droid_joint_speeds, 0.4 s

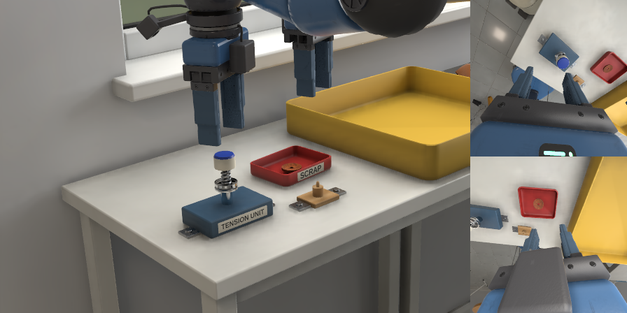R joints 5 19 83 0 -102 -5, 547 -259 143, 0 0 -100, 0 -100 0, 44. L joints -25 28 70 0 -97 -147, 552 -11 150, 0 -1 -100, 13 -99 1, 60. Torso joints 786. Base. Camera 0 780 472, 52 -78 -35, -84 -54 -5

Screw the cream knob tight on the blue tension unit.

[0.00, 0.00, -0.01, 0.00, 0.00, 0.00, 0.53, 0.11, -0.25, 0.50, 0.00, -0.25, -0.11, 0.36, 0.000, 0.000, 0.000, 0.000]
